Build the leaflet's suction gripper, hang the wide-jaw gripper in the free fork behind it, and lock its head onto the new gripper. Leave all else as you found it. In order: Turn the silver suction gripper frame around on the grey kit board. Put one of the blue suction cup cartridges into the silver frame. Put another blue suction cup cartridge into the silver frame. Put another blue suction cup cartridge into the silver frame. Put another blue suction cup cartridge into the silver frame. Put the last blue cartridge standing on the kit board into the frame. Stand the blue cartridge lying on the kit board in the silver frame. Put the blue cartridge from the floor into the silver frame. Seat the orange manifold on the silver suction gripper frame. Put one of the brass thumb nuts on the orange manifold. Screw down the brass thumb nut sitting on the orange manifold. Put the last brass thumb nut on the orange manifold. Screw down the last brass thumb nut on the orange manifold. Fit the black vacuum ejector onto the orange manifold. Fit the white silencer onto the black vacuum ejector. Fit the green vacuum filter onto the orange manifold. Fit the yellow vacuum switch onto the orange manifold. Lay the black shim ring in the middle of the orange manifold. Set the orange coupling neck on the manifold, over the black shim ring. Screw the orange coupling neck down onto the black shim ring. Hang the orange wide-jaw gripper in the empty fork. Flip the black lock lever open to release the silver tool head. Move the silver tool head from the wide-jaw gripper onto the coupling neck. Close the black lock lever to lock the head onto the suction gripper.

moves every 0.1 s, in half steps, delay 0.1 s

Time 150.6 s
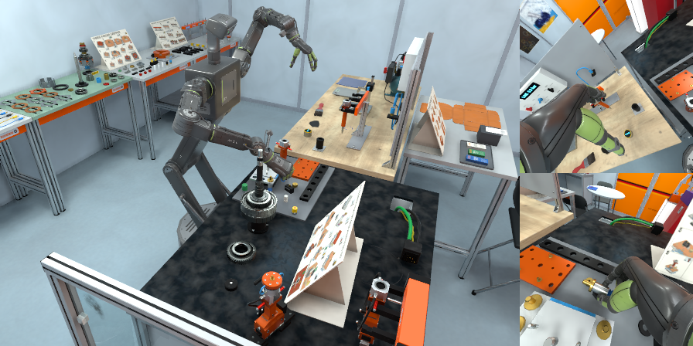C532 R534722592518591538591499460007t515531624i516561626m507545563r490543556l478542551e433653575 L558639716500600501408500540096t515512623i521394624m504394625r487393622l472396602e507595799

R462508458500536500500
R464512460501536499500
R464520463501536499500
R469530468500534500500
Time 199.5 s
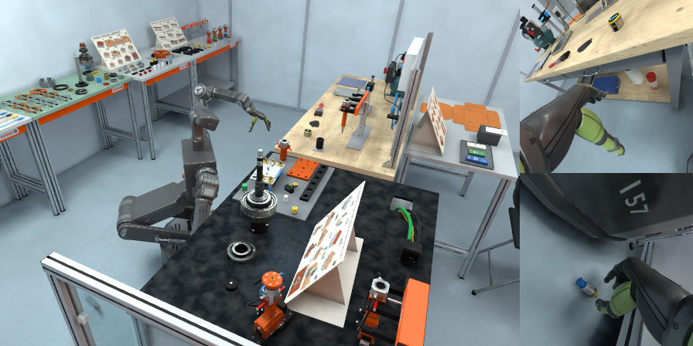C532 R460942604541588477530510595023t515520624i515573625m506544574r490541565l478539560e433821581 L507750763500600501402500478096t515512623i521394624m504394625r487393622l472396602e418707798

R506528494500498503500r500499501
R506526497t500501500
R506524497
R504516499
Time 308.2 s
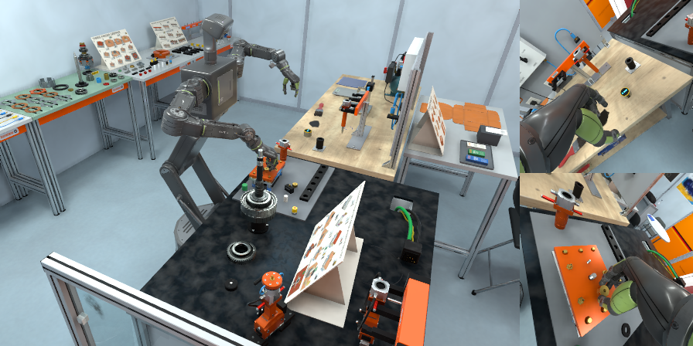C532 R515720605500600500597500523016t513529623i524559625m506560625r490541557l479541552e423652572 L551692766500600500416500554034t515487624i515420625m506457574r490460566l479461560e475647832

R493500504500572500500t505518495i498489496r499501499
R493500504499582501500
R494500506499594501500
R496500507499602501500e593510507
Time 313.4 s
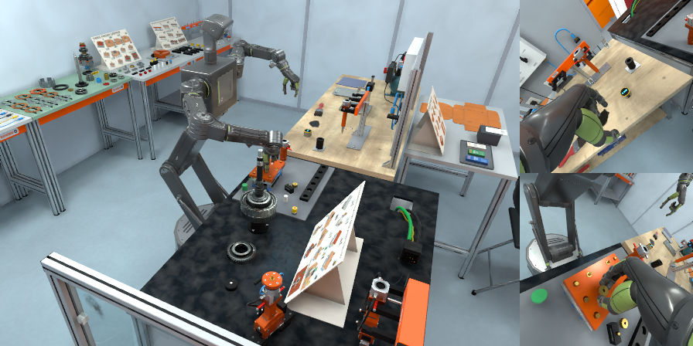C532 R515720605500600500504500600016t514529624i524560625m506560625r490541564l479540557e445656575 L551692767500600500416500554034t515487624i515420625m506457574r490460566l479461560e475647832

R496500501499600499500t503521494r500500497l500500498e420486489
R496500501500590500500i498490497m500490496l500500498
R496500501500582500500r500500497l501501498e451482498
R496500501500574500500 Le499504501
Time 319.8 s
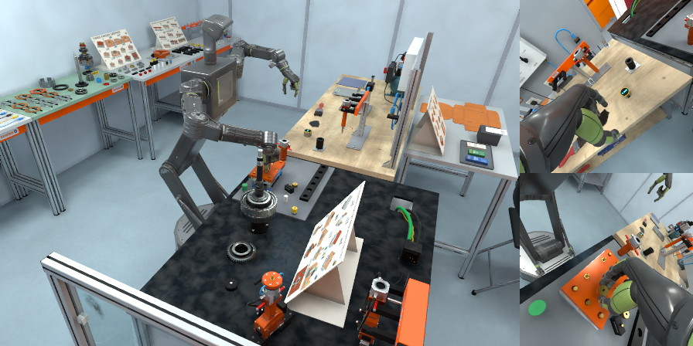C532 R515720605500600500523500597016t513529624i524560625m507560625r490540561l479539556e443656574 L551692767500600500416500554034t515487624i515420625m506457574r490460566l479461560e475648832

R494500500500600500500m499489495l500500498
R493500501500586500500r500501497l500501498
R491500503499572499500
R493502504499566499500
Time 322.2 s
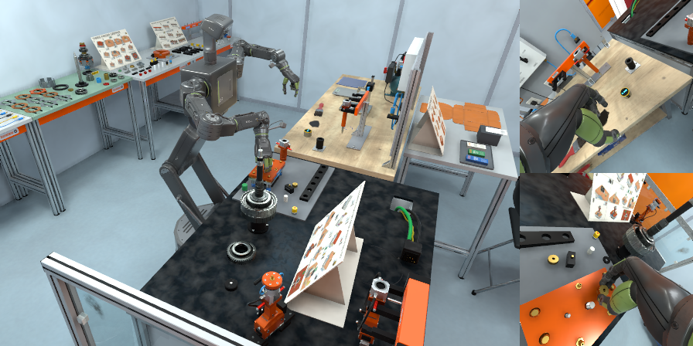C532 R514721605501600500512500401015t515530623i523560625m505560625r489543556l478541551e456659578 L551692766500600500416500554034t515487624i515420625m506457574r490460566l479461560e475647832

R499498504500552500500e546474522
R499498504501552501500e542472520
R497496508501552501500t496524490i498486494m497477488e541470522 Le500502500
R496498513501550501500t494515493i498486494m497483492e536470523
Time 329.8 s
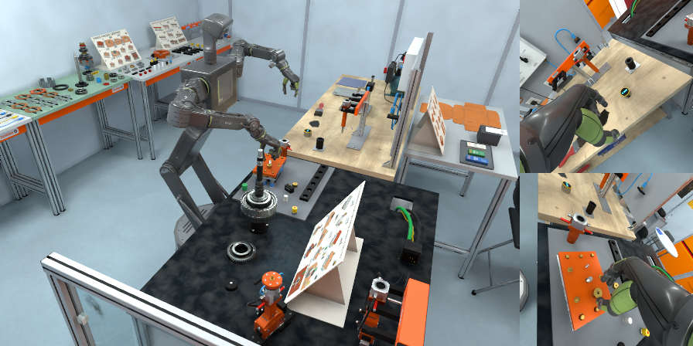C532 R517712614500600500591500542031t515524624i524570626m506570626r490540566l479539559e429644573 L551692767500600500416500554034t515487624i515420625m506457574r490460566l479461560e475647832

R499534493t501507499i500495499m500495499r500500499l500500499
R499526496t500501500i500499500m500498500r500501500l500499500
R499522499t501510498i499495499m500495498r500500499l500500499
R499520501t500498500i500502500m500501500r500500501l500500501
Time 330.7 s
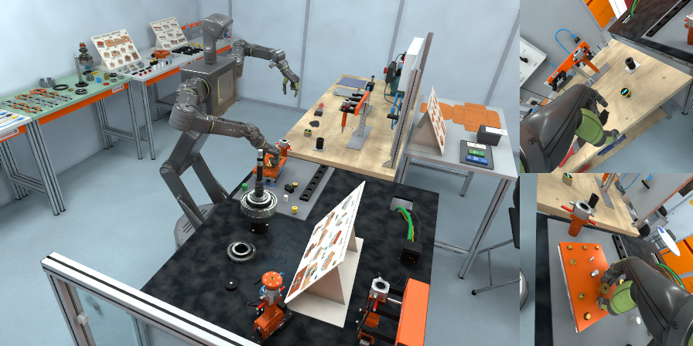C532 R518721613500600500591500542028t515525625i524568625m506568625r490540566l479539560e431647573 L551692767500600500416500554034t515487624i515420625m506457574r490460566l479461560e475647832

Rt500506500i500497501m500496501
Rt500505500i500496500m500501500
Rt500500499i500495500m500501500
Rt500506498i500497499m500496498r500500499l500500499
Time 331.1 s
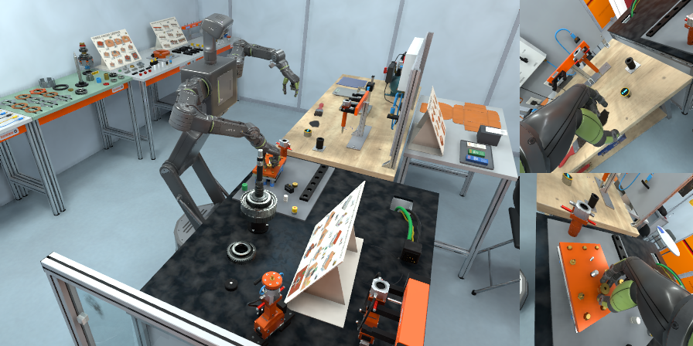C532 R518721613500600500591500542019t515531625i524565626m506565626r490540566l479539560e431647573 L551692767500600500416500554034t515487624i515420625m506457574r490460566l479461560e475647832

Rt502517495i499492498m500490497r500500497l500500497
Rt502518494i498492497m500490497l501500497
Rt502520493i498490497m500491497r500500497
Rt502521492i498489496m500490496r500500497l501501497
Rt502521492
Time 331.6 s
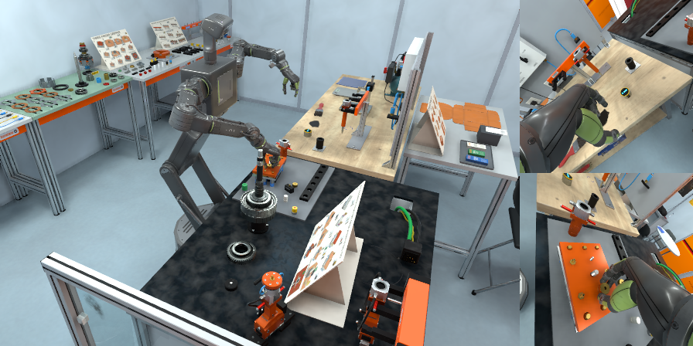C532 R518721613500600500591500542016t515533624i524565625m506563625r490540563l479539557e431647573 L551692767500600500416500554034t515487624i515420625m506457574r490460566l479461560e475647832

R499498501t503522492i498488496r500500497
Rm499489495r500501497l500500498
R499498501501502501500t503523491l500500498
R499498501501518501500t503524491r500501497l500501498
R499498501500534500500i498487496m500489495l500501498
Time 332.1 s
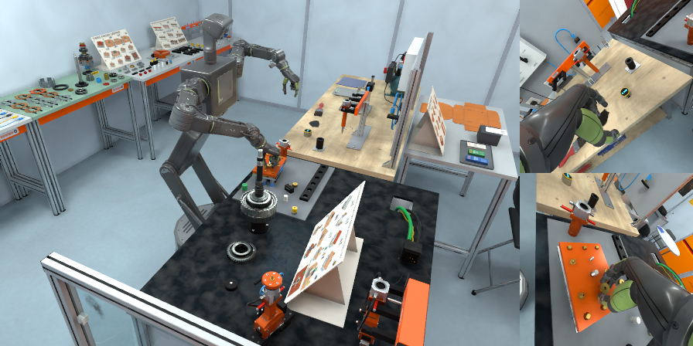C532 R518721613500600500591500541016t515533624i523564625m506563625r490541559l479540553e432647573 L551692766500600500416500554034t515487624i515420625m506457574r490460566l479461560e475647832

R497498500497542500500t504526490m500488495r500501498
R499498499497542500500t506529488i498486495m499486494l500501499
R499498499500532500500t507529488m499485494r500501499
R500498497501522499500t509529487m499484493r499501499
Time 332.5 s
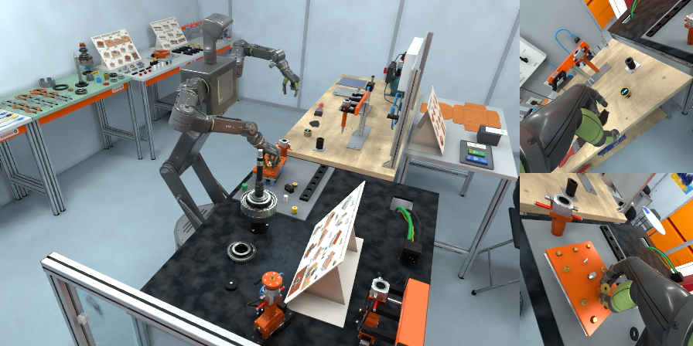C532 R518721613499600499599501515015t512533624i524563625m507564625r490542557l478541551e431648573 L551692767500600500416500554034t515487624i515420625m506457574r490460566l479461560e475647832

R500498497500518500500
R500498497500516500500e506496500
R500498500500514500500
R500498500499514499500
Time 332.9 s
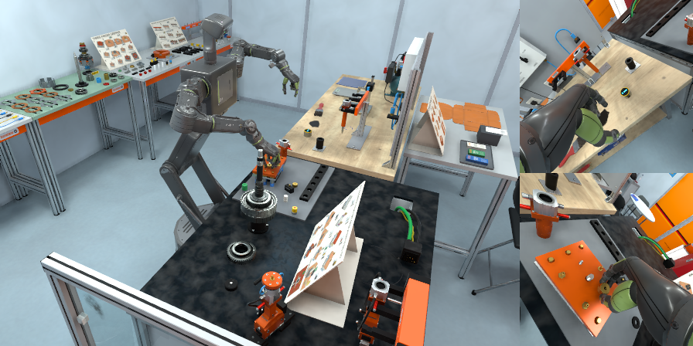C532 R518721613500600500600500503014t511534624i524563625m507563625r490542556l478542551e432649573 L551692767500600500416500554034t515487624i515420625m506457574r490460566l479461560e475647832

R500498500500516500500t511529488i497486495r500501500
R500498500500516500500
R500498500500516500500t512529488m499487494
R500498500500514500500
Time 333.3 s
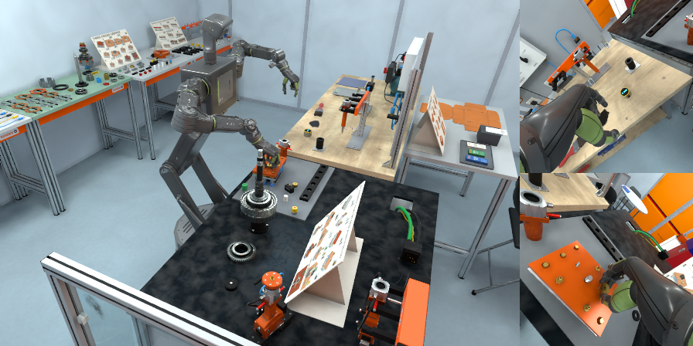C532 R518721613500600500600500490014t511534624i525563625m506562625r490543556l478542551e433649573 L551692767500600500416500554034t515487624i515420625m506457574r490460566l479461560e475647832

R499498501500514500500t513529487i497485495
R500498503500516500500
R500498503499528501500
R500498503499538501500t514529487i496484494m500491496
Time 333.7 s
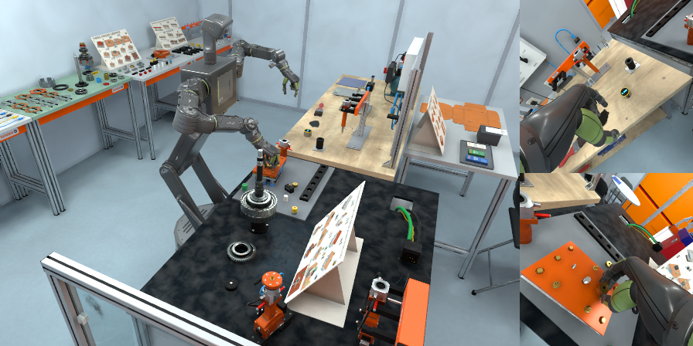C532 R518721613500600500598500481012t511534623i525564625m506559624r490543556l478542551e435650573 L551692766500600500416500554034t515487624i515420625m506457574r490460566l479461560e475647832

R501496507500542500500e540502506
R501496507500544500500i496482493m500495497
R503496509500544500500m500498499
R504496510500544500500t514527488i497481493m500500501e551500512
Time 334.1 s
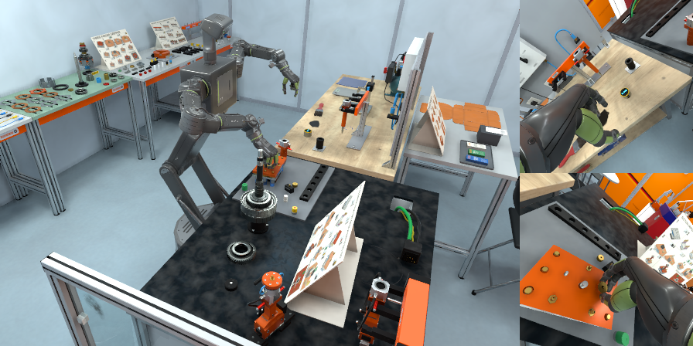C532 R517722612500600500589500455009t512536623i524564625m506554622r490543556l478542551e442651574 L550692766500600500416500554034t515487624i515420625m506457574r490460566l479461560e475647832

R506496509499544499500e554498515
R506496509499540499500
R507496510500524500500t516523489m500496497
Rt507525489i497482495m499493497
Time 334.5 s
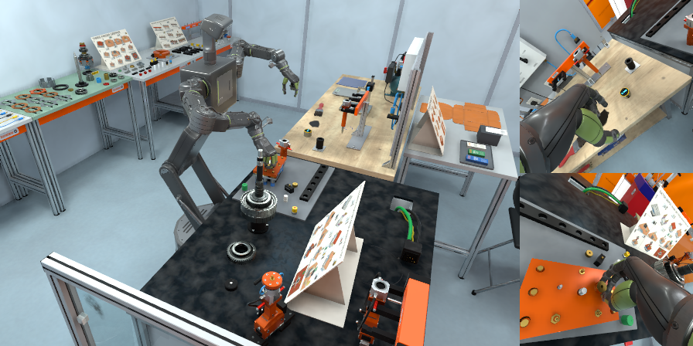C532 R517722612500600500567500426004t511539622i524564625m506553622r490543556l478542551e451651576 L550692766500600500416500554034t515487624i515420625m506457574r490460566l479461560e475648832

R507498507
hold
Rt509524489i497482493m500493497
hold
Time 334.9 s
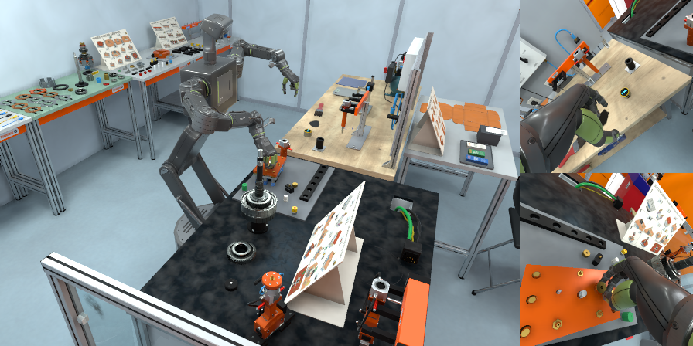C532 R517721612500600500564500423001t508541622i524563626m505552621r490543556l478542551e452651577 L550692766500600500416500554034t515487624i515420625m506457574r490460566l479461560e475648832

R503498509t509521491i498485494m500494497
R498500507t508506498i499495498m501503501r500499502l501498502
R496500504t507487503i500507500m501515503r500498507l501498506
R493500501t507478503i500511500m501519503r500498508l501498507
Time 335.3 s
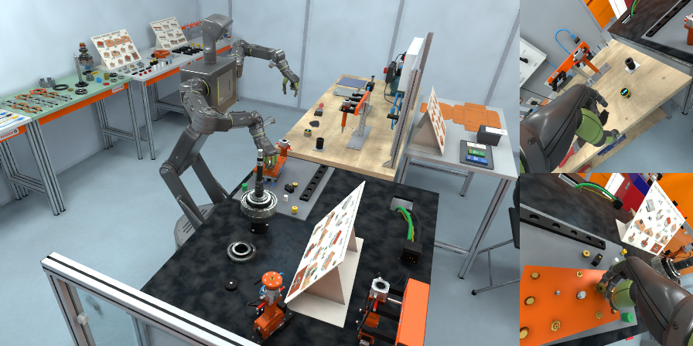C532 R517721612500600500564500423000t508543621i524561625m505553622r490543557l478542551e452651576 L550692766500600500416500554034t515487624i515420625m506457574r490460566l479461560e475648832

R493498501t508476503i500511500
R494498500t505483501r500499503l500499503
R494498497t500495500i500502500r500500502
R494496497t499501500i500499500l500500501
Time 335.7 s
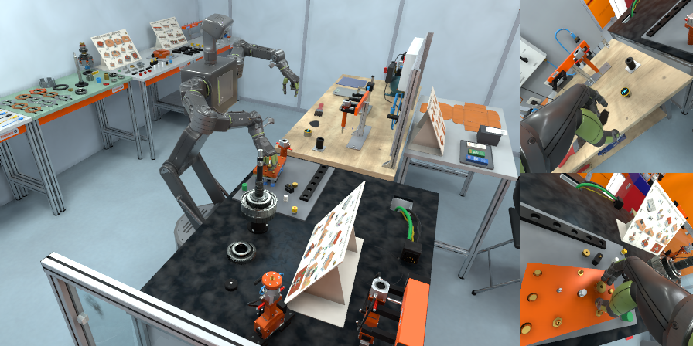C532 R516721612500600500565500424038t516520624i524573625m506572625r490541565l479539559e450651576 L551692767500600500416500554034t515487624i515420625m506457574r490460566l479461560e475648832

R496490499t499503500r500500501
R497482500
R499476499
R500468500
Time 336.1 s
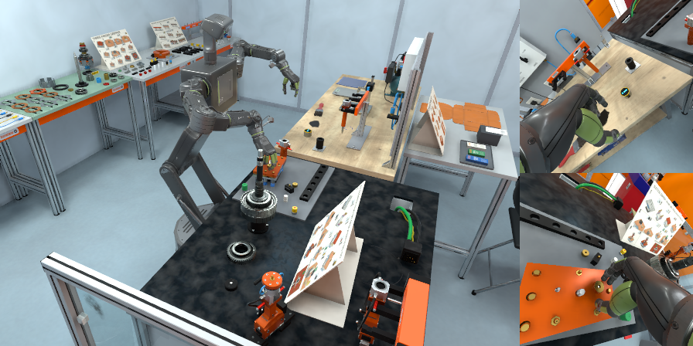C532 R516719612500600500565500424037t516520624i524572625m506572625r490540566l478539560e449651576 L551692767500600500416500554034t515487624i515420625m506457574r490460566l479461560e475648832

R501464501
R500464503
R500470503
R500480500e503484503
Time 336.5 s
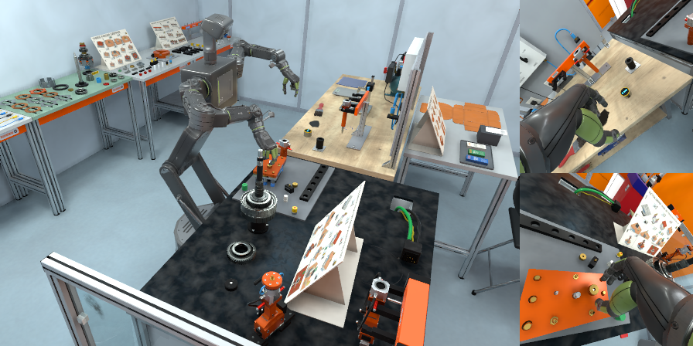C532 R516713612500600500565500424037t516521624i524572625m506572625r490540566l478539560e449648576 L551692767500600500416500554034t515487624i515420625m506457574r490460566l479461560e475648832

R499490499
hold
R497498500
hold
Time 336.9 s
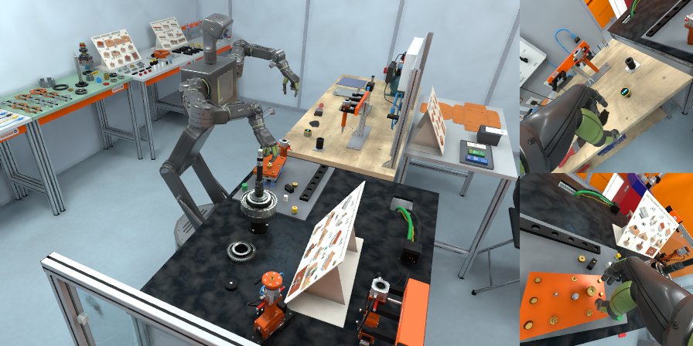C532 R516710612500600500565500424037t516521624i524572625m506572625r490540566l478539560e449646576 L551692767500600500416500554034t515487624i515420625m506457574r490460566l479461560e475647832

hold
R504482496
R517470492
R550482482
R581504471
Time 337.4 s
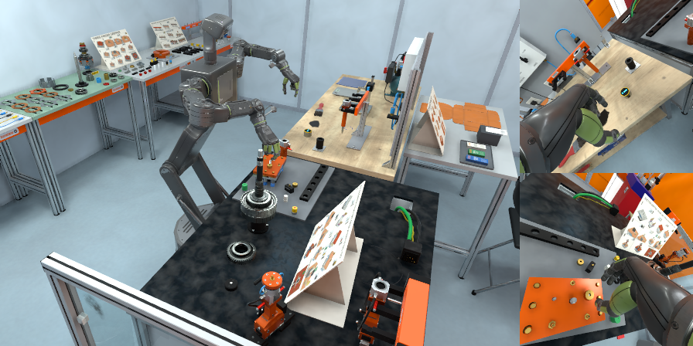C532 R519706611500600500565500424037t516521624i524572625m506572625r490540566l478539560e449644576 L551692767500600500416500554034t515487624i515420625m506457574r490460566l479461560e475647832

R595524466500498500500e552508519
R595538466e555514522
R584558469e552528522
R565570475499498499500e546534522
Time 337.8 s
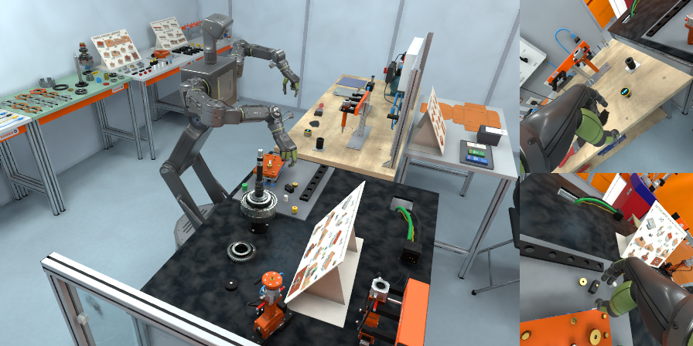C532 R540712604499600500565501424037t516521624i524572625m506572625r490540566l478539560e459646580 L551692767500600500416500554034t515487624i515420625m506457574r490460566l479461560e475647832

R538568485
R513554493
R500530497
hold
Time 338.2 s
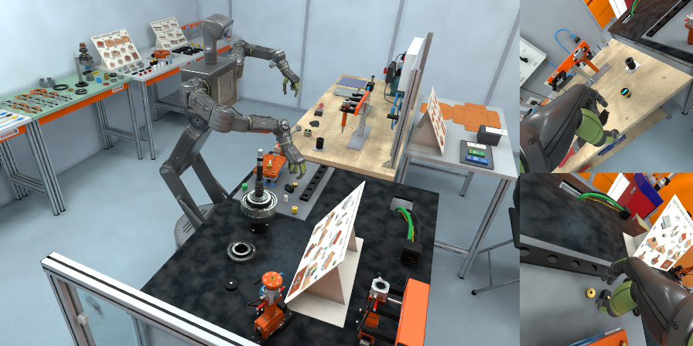C532 R547725601499600500566500425036t516521624i524572625m506572625r490540566l478539560e467653583 L551692767500600500416500554034t515487624i515420625m506457574r490460566l479461560e475648832

hold
hold
hold
R500516500501498499500
R501536504
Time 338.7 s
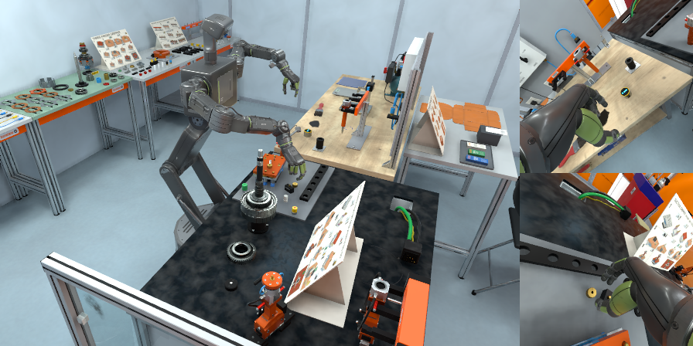C532 R547726602500600500566500425036t516521624i524572625m506572625r490540566l478539560e467654583 L551692767500600500416500554034t515487624i515420625m506457574r490460566l479461560e475648832

R501546504
R501546501
R497538500t500505499i500498500m500497499r500500499e510514507
R497524500t499503500m500498500r501500500e504510504
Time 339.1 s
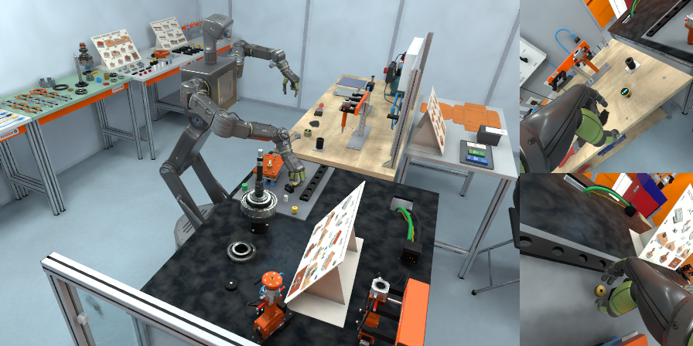C532 R548736602500600500567500425036t516521624i524572625m506572625r490540566l478539560e469659585 L551692767500600500416500554034t515487624i515420625m506457574r490460566l479461560e475648832

R497508500t500506499i500498500m500497499r500500499l500500499e503508503
Rt500499500i500501500m500501500r500500501l501500500e501504501
R499500499t500499500i500500501m500501500
R499498499t500502501i500496501m500496501
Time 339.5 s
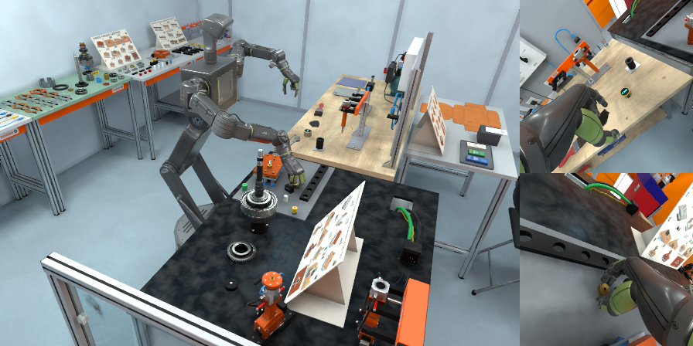C532 R548739602500600500567500425029t515525624i524570625m506570625r490540566l479539559e469660585 L551692767500600500416500554034t515487624i515420625m506457574r490460566l479461560e475647832

Ri500495500m500496501
Rt500504500i500492499m500495500
Rt500505500i500493500m500494500
Rt500505500i500494500m500494500
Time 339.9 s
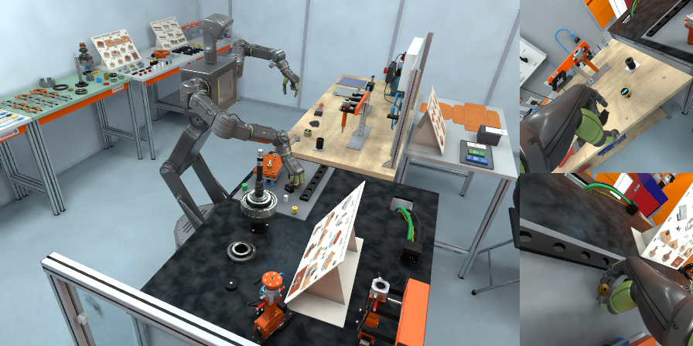C532 R548739602500600500567500425022t515528624i524564625m506566625r490540566l479539560e469660585 L551692767500600500416500554034t515487624i515420625m506457574r490460566l479461560e475647832

Ri500499500m500495500
Rt500503499i499496499m500498499r500500499
Rt500510497i499493498m500496498r500500497l500500498
Rt501515495i498491497m500493496l500500497
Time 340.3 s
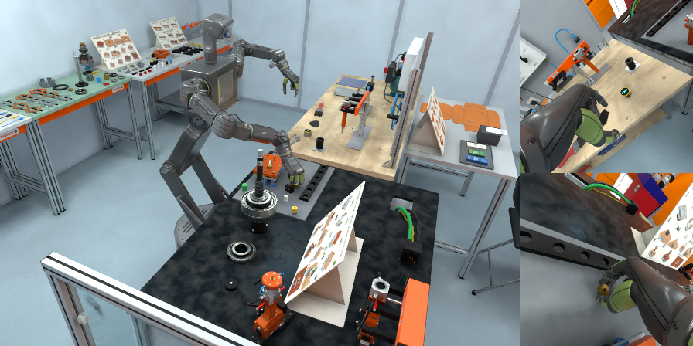C532 R548739602500600500567500425018t515529625i524562626m506563626r490540566l479539560e469660585 L551692767500600500416500554034t515487624i515420625m506457574r490460566l479461560e475647832

Ri499492497r500500497
Rt502516495i499491497m500492497r500500497l501500497
Rr500500497
Rt502517495r500500497l501501498
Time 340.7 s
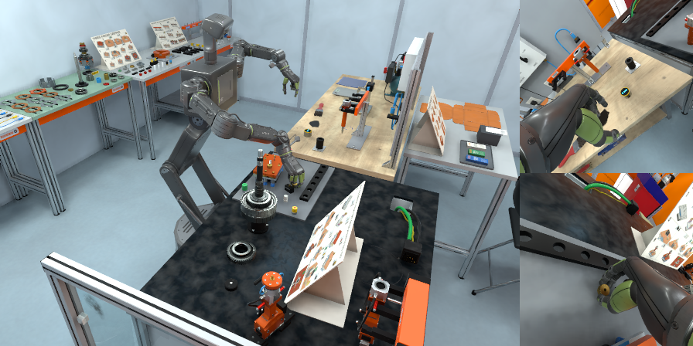C532 R548739602500600500567500425016t515530624i525561625m506562625r490540562l479539556e469660585 L551692767500600500416500554034t515487624i515420625m506457574r490460566l479461560e475647832

Rr500500497l500500498
Rl500500498
R497496500500498500500i497491497m499491496r500501497l500500498
R497486500500492500500t502518494l500501498
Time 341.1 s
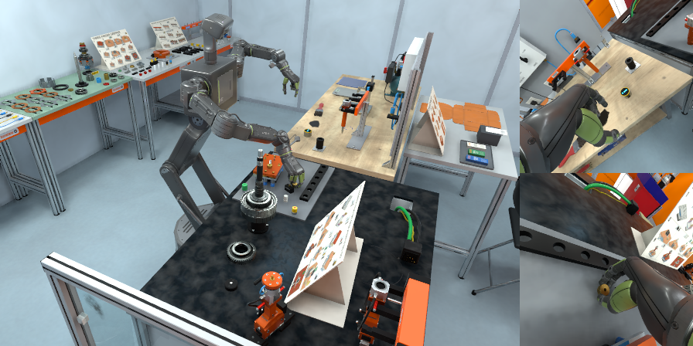C532 R548739602500600500567500426016t515530624i525561625m506562625r490540559l479540553e469660585 L551692767500600500416500554034t515487624i515420625m506457574r490460566l479461560e475647832

R497474500500480500500
R497468500501458499500
R496468501501436499500i499490497m500492497r499501499l500501499e458470474
R491468503500426500500e456466475
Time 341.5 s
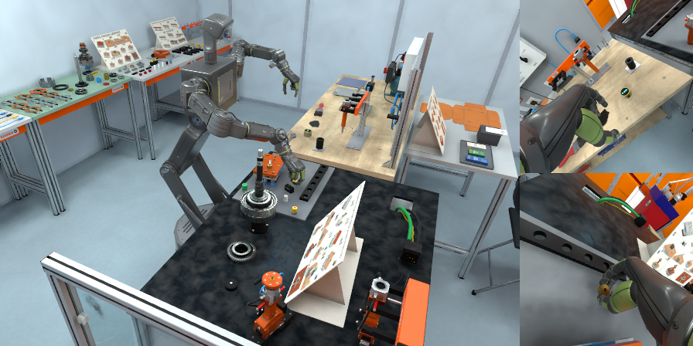C532 R548735603500600500578500438016t515530624i524561625m505562625r490541557l479540552e465658583 L551692767500600500416500554034t515487624i515420625m506457574r490460566l479461560e475647832

R493468504500424500500e461468480 Le500498500
R491472506503428500500t502517495r500502499e470472487
R490476507503432500500e482466493 Le504506499
R491476508503438500500e493470498
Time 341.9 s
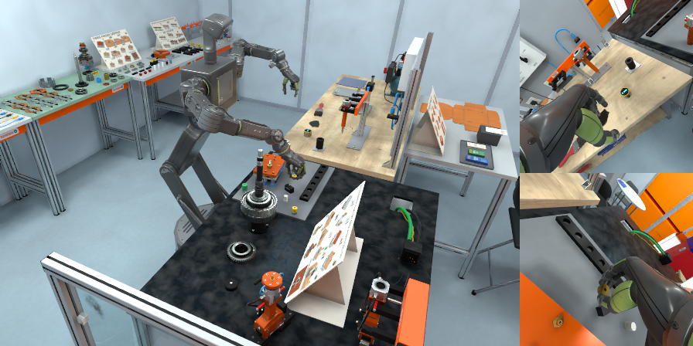C532 R547728604500600500600500494016t515531624i525561626m506562625r490543556l478541551e457651579 L551692767500600500416500554034t515487624i515420625m506457574r490460566l479461560e475646832

R490480510500442500500e493486498
R490478510500444500500e492500497
R489478511500440500500e493522496
R487480513503434500500e497536497
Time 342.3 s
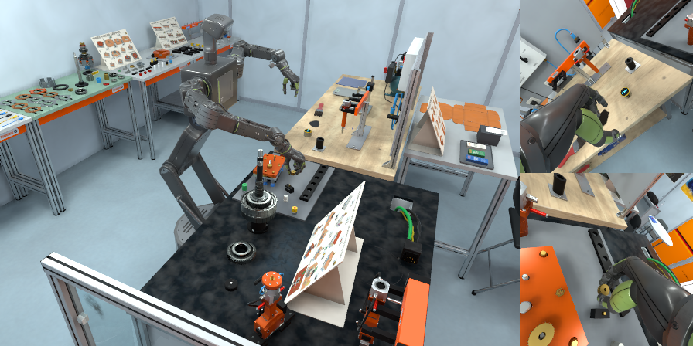C532 R545724606500600500593501536016t515530624i525561626m506562625r490543556l478541551e455647578 L551692767500600500416500554034t515487624i515420625m506457574r490460566l479461560e475648832

R486480514503428500500e508532503
R483480517501424499500e523526509
R483478520501422499500e530520513
R483478520500422500500e538514519
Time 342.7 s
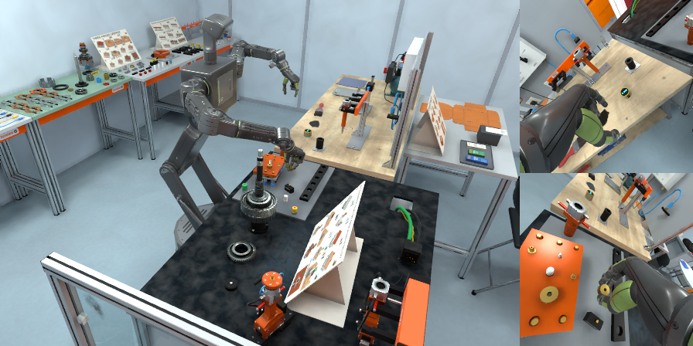C532 R543720609500600500567500574016t515530624i525561626m506562625r490543556l478541551e457654578 L551692766500600500416500554034t515487624i515420625m506457574r490460566l479461560e475648832

R483480520500420500500e546508525
R483480520500420500500e551502529
R480484520500420500500e553500532
R480484520500420500500e557498536
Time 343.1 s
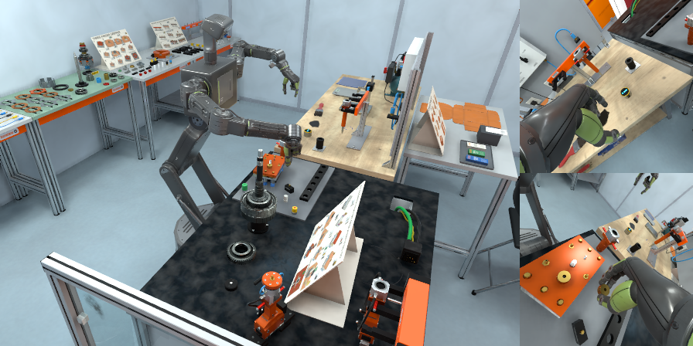C532 R539716613501600500515500599016t515530624i525561626m506562625r490543556l478541551e466655583 L551692767500600500416500554034t515487624i515420625m506457574r490460566l479461560e475648832

R481484521499422501500e555496539
R481486521499422501500e553496540
R480488520499422501500e546494539
R480486520500422500500e541488536
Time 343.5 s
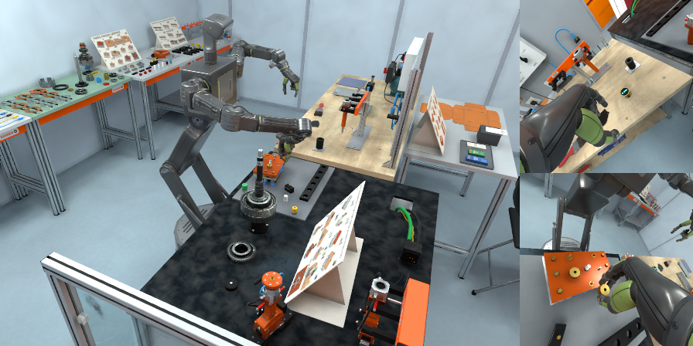C532 R535713618500600501451500587016t515530624i525561626m506562625r490543556l478541551e477655590 L551692767500600500416500554034t515487624i515420625m506457574r490460566l479461560e475648832

R478488521500422500500
R478490521499422501500
R478490521500422500500e529478530
R478490521500422500500e522468526
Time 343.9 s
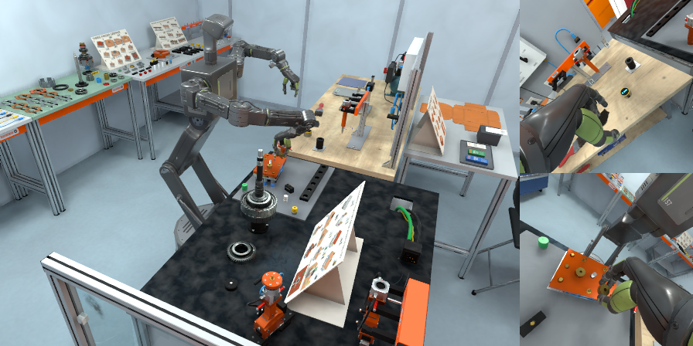C532 R532711623500600500415500552016t515530624i525561626m506562625r490543556l478541551e484653597 L551692767500600500416500554034t515487624i515420625m506457574r490460566l479461560e475648832

R478492521500422500500e519460526
R478494521500422500500t503518495i497490497e519460526
R478496521500424500500e512472519
R478498521500424500500e510480516
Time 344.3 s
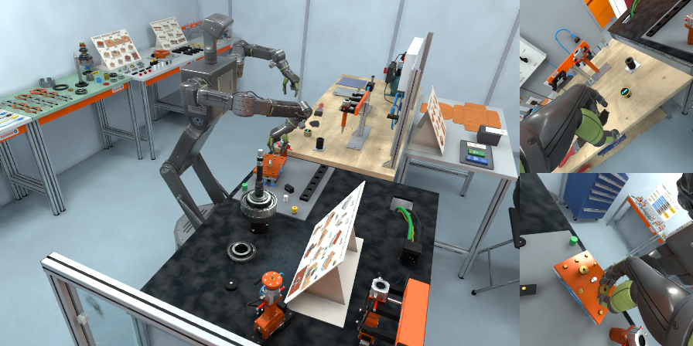C532 R527710628501600500401501488016t516531624i524561626m506562625r490543556l478541551e488645602 L551692767500600500416500554034t515487624i515420625m506457574r490460566l479461560e475648832

R481506518500434500500e508474517
R487516510500456500500e508476517
R493516504501476501500e507494510
Re504504504
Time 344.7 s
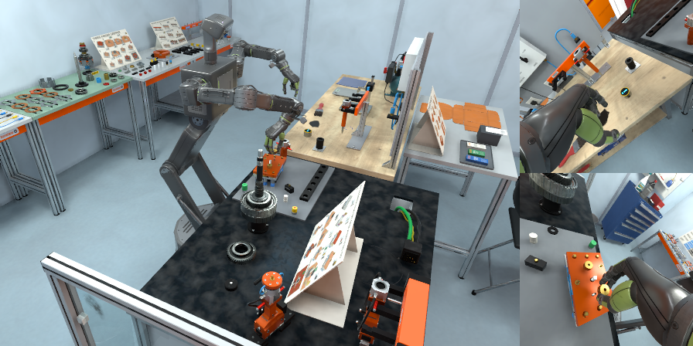C532 R524712631500600500414500449016t516531624i524561626m506562625r490543556l478541551e489640605 L551692767500600500416500554034t515487624i515420625m506457574r490460566l479461560e475648832

hold
hold
hold
hold
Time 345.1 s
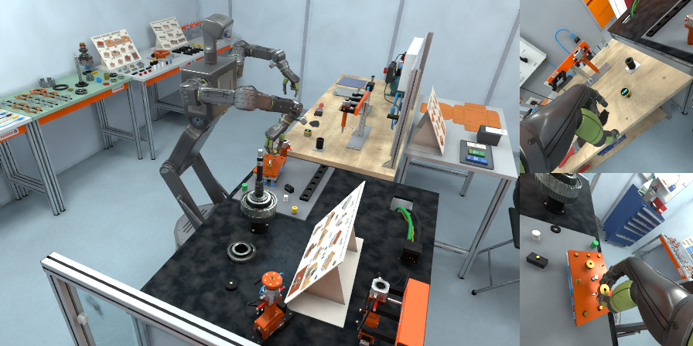C532 R524713632500600500415500447016t516531624i524561626m506562625r490543556l478541551e489640605 L551692767500600500416500554034t515487624i515420625m506457574r490460566l479461560e475648832

hold
hold
R500510500t501517494i498489496
R503520500
R500520500
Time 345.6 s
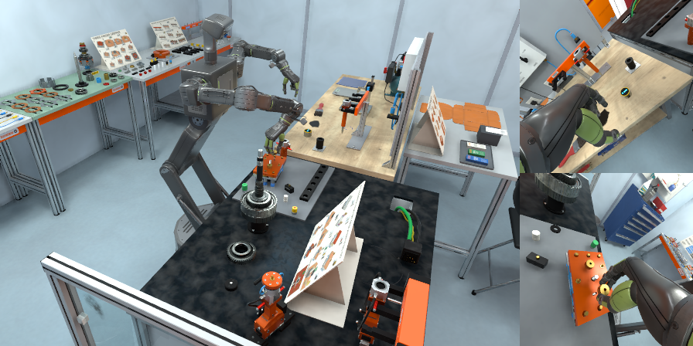C532 R524713632500600500415500447016t516531624i524561626m506562625r490543556l478541551e490641605 L551692767500600500416500554034t515487624i515420625m506457574r490460566l479461560e475648832

R499516499499500499500
R497514500
R497512500
R497512497
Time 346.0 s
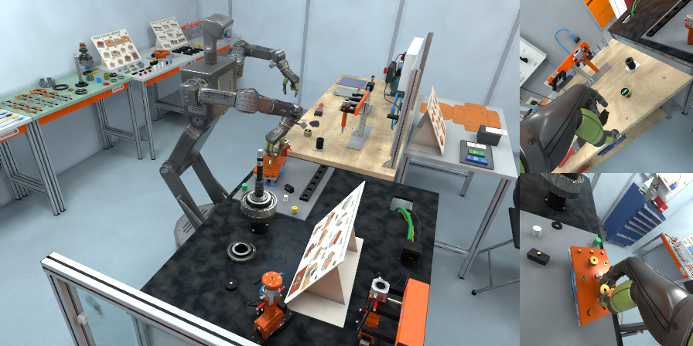C532 R525718632500600500415500447016t515530624i523561626m506562625r490543556l478541551e491643606 L551692767500600500416500554034t515487624i515420625m506457574r490460566l479461560e475648832

R497516497
hold
R499512499
hold
